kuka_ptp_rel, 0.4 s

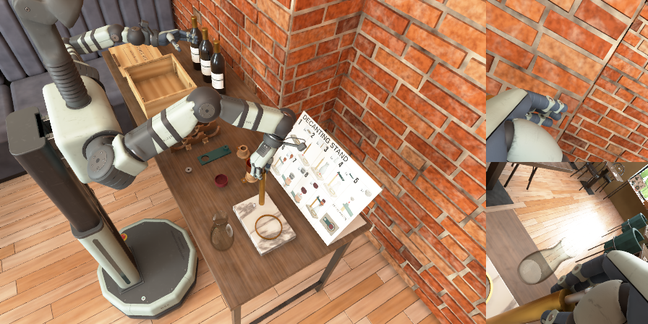R joints 121 3 -24 64 -59 -90 -153, 485 -313 261, 2 -1 -100, -98 -20 -2, 15, tips 13 23 105, 20 51 106, 6 50 105, -9 36 47. L joints 142 103 51 130 23 5 -6, 485 271 421, 44 -88 -18, -90 -44 -2, 81, tips 13 10 103, 18 -89 104, 3 -89 105, -11 -90 102. Torso joints 823. Base. Camera 120 -833 1112, 31 54 -78, 88 -48 1

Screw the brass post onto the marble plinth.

R: PTP_REL {A1 -1.93, A2 -1.86, A3 -5.03, A4 -0.77, A5 -5.53, A6 3.04, A7 -1.15}
R: GRIP(0.2)
